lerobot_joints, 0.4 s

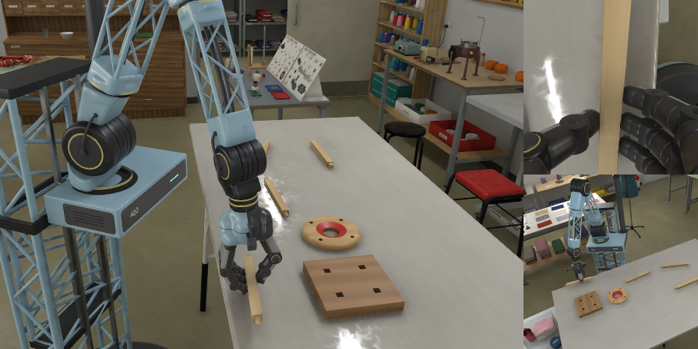R joints -5 19 -21 139 25 20 117, 489 -101 1006, 10 0 -100, -90 -42 -9, 16, tips 0 -21 175, 30 18 178, 0 18 178, -30 18 178. Torso joints 585. Camera 777 -945 1683, -27 86 -43, 95 32 3
{"j1.pos": -4.8, "j2.pos": 18.7, "j3.pos": -20.9, "j4.pos": 139.0, "j5.pos": 24.7, "j6.pos": 19.7, "j7.pos": 117.1, "grip.pos": 11, "thumb_x.pos": 0.0, "thumb_y.pos": -21.4, "thumb_z.pos": 175.2, "index_x.pos": 30.3, "index_y.pos": 18.3, "index_z.pos": 177.7, "middle_x.pos": 0.0, "middle_y.pos": 18.3, "middle_z.pos": 177.7, "ring_x.pos": -30.3, "ring_y.pos": 18.2, "ring_z.pos": 177.6, "t1.pos": 584.6}

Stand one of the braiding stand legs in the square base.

{"j1.pos": -4.5, "j2.pos": 15.1, "j3.pos": -14.4, "j4.pos": 140.1, "j5.pos": 38.7, "j6.pos": 0.9, "j7.pos": 124.1, "grip.pos": 1, "thumb_x.pos": 0.0, "thumb_y.pos": -2.1, "thumb_z.pos": 167.1, "index_x.pos": 30.3, "index_y.pos": 8.2, "index_z.pos": 174.3, "middle_x.pos": 0.0, "middle_y.pos": 8.0, "middle_z.pos": 174.2, "ring_x.pos": -30.3, "ring_y.pos": 8.0, "ring_z.pos": 174.1, "t1.pos": 584.6}
